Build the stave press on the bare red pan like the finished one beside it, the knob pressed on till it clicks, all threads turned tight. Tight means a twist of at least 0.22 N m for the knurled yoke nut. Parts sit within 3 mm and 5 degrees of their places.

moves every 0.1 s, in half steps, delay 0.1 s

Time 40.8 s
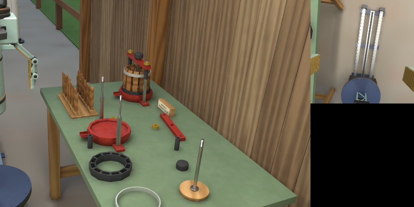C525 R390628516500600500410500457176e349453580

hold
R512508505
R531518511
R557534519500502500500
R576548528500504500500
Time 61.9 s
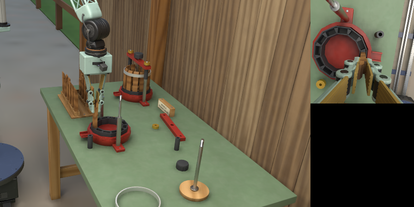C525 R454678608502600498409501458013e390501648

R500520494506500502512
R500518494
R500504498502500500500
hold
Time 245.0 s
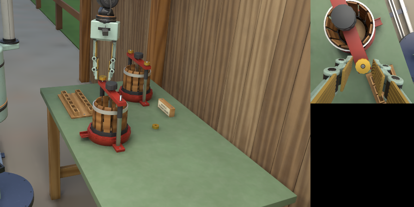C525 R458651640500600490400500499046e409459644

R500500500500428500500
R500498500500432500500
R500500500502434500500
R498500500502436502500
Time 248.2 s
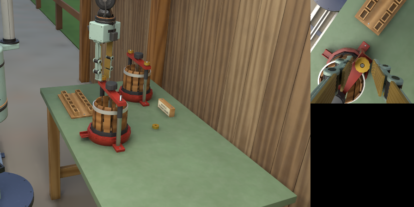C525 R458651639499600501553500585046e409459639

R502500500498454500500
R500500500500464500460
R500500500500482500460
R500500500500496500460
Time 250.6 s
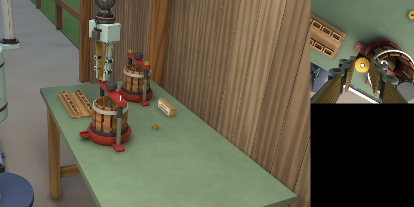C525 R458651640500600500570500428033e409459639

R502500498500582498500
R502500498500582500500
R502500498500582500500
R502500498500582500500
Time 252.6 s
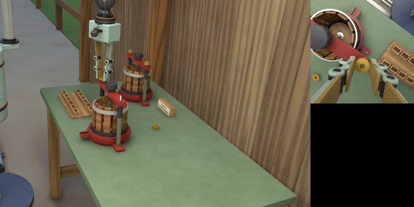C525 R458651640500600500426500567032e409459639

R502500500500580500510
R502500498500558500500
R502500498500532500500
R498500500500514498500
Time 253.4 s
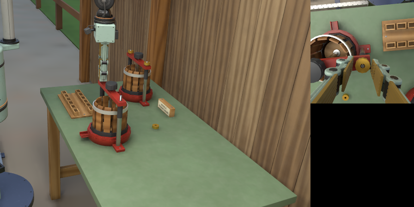C525 R458651639500600500478500598042e409459639

hold
R502500500500466500500
R502500502500432500500
R500500502500418500500
R500500500500418500500
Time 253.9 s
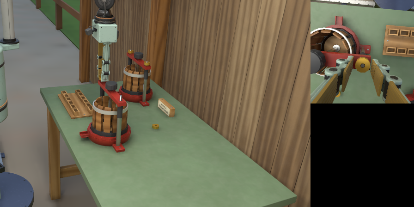C525 R458651640500600500448500585042e409459639

R500500500500418500500
R500500500500418500500
R500500500500418500500
R500500500498420500500
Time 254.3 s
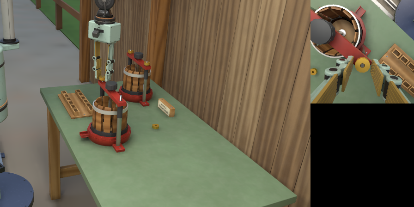C525 R458651640500600500408500539042e409459639

R500500500498420500500
R500500500500418500500
R500500500500418500500
R500500500500420500500
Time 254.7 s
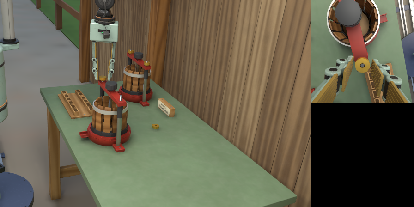C525 R458651640500600500401500486042e409459639

R500500500500420500500
R500500500500420500500
R500500500500418500500
R500500500500418500500
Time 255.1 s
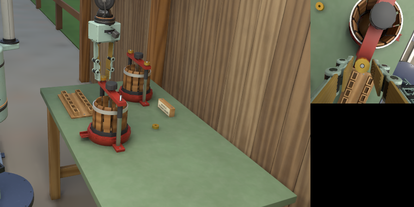C525 R458651640500600500427500431042e409459639

R500500500500420500500
R500500500498420500500
R500500500498418500500
R500500500500418500500
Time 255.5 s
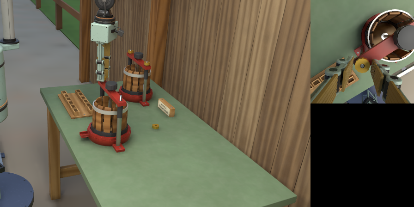C525 R458651640500600500480500402042e409459639

R500500500500420500500
R500500500500420500500
R500500500500418500500
R502500500500418500500
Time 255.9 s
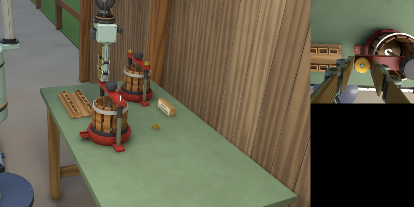C525 R458651640500600500541500409042e409459639

R500500500500420500500
R500500500500420500500
R500500500500420500500
R500500500498418500500
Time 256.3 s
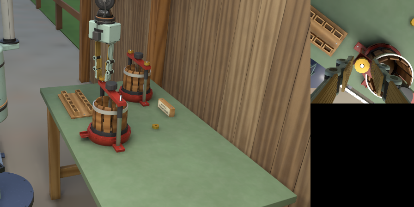C525 R458651640500600500590500456042e409459639

R500500500498418500500
R500500500500420500500
R500500500500420500500
R500500500500418500500
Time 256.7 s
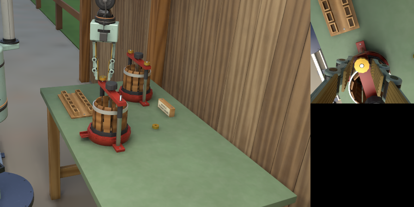C525 R458651640500600500600500509042e409459639

R500500500500418500500
R500500498500420500500
R500500500500420500500
R500500500500418500500
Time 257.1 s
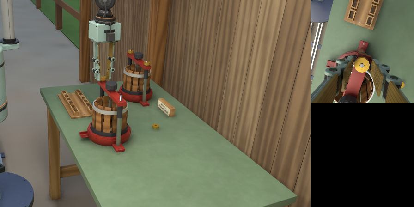C525 R458651640500600500571500570042e409459639

R500500500500418500500
R500500500500434500460
R500500500500460500460
R500500500500500500460
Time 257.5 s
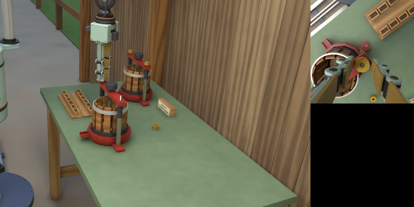C525 R458651640500600500528500596042e409459639

R500500500500544500461
R500500500500574500500
R500500500500582500500
R500500500500582500500
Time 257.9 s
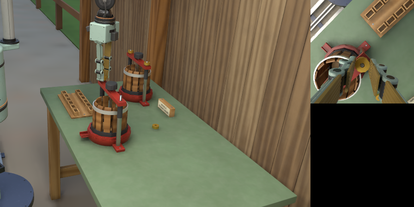C525 R458651640500600500557500582032e409459639

R500500502500582500500
R500500502500582500500
R500500502500582500500
R500500502500580500500
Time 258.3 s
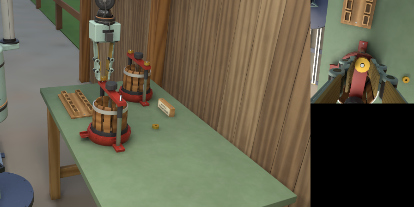C525 R458652639500600500594500534032e409459639

R502500502500580500500
R502500502500582500500
R502500502502582500500
R502500502502580498500
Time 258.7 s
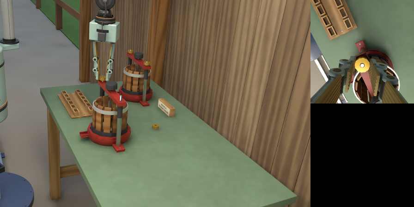C525 R458652639500600499596500473032e410459639

R502500502500580498500
R502500502500582500500
R502500502500582500500
R502500500500582498500
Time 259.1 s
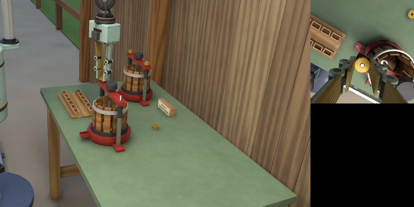C525 R458652640500600500569500427032e410459639

R502500500500582498500
R502500500500580500500
R504500500500580500500
R502500500500582498500
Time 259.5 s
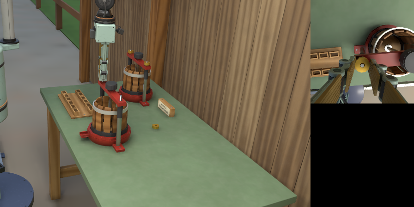C525 R458652640500600500514500401032e410459639

R502500500500582498500
R502500500500582500500
R502500500500580500500
R502500500500580498500
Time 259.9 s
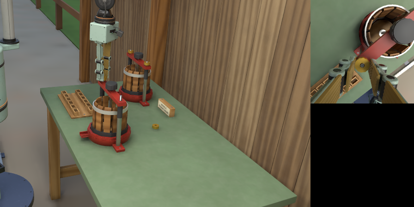C525 R458652640499600500454500411032e410459639

R502500498500582498500
R502500498500582500500
R502500498500582500500
R502500498500582498500
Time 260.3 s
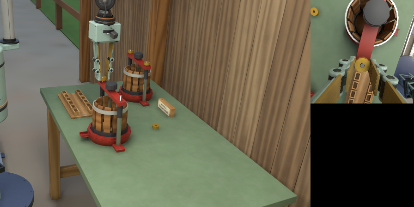C525 R458652640500600500408500461032e410460639

R502500498500582500500
R502500498500582500500
R502500498500582498500
R500500498500580498500
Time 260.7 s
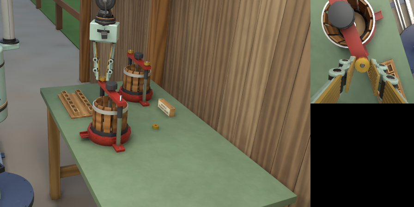C525 R458652640500600500401500514032e410460639

R500500498500580500500
R500500498500582500500
R500500498498582500500
R500500498500582500500
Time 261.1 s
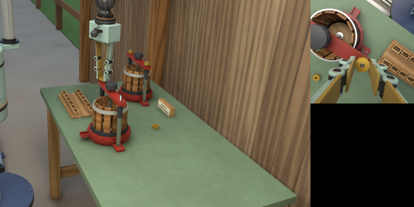C525 R458652640500600500433500574032e410460639

R500500500500578500511
R500500500500554500500
R500500500500530500500
hold
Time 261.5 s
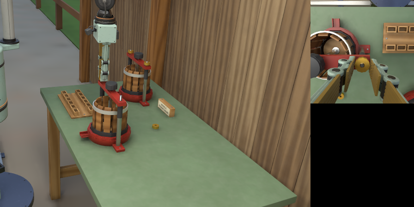C525 R458652640500600500473500596041e410460639

hold
R500500500500500500500
hold
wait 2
R500500500498466500500
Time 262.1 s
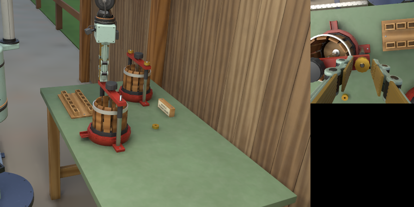C525 R458652640500600500478500598043e410460639

R500500500498432500500
R500500500500418500500
R500500500500418500500
R500500500500418500500
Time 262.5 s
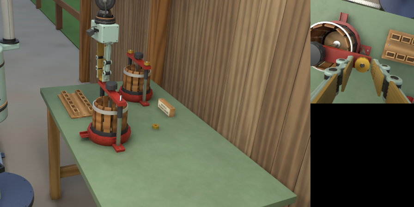C525 R458652640500600500441500581043e410460639

R500500500500418500500
R500500500500418500500
R500500500500420500500
R500500500500420500500
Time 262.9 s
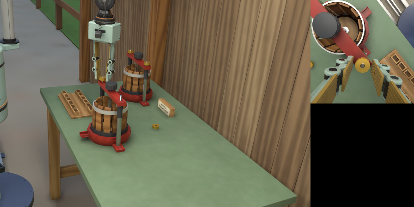C525 R458652640500600500405500531043e410459639

R500500500500420500500
R500500500500418500500
R500500500500418500500
R500500500500420500500
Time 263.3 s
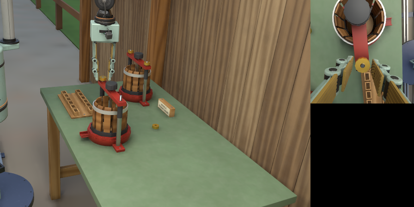C525 R458652640500600500407500463043e410459639

R500500500500420500500
R500500500500418500500
R500500500498418500500
R500500500498420500500
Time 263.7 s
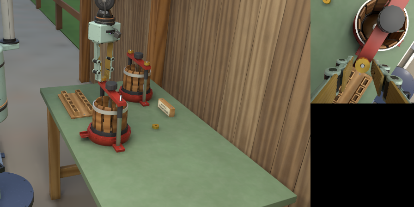C525 R458652640500600500445500416043e410459639

R500500500500420500500
R500500498500418500500
R500500500500418500500
R500500502500420500500
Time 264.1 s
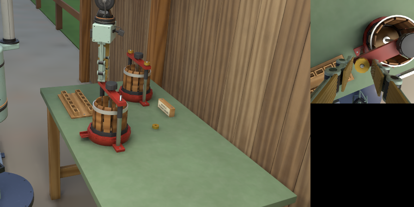C525 R458652640500600500504500400043e410459639

R500500500500420500500
R500500500500418500500
R500500500500418500500
R500500500500418500500
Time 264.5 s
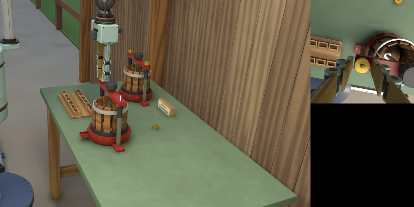C525 R458652640500600500555500416043e410459639

R500500500500420500500
R500500500498420500500
R500500500498420500500
R500500500500418500500
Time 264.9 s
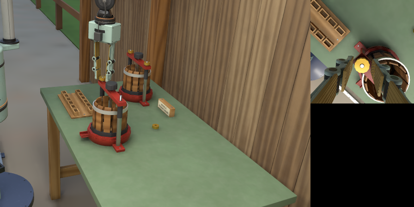C525 R458652640500600500596500471043e410460639

R500500498500418500500
R500500500500420500500
R500500500500420500500
R500500500500418500500
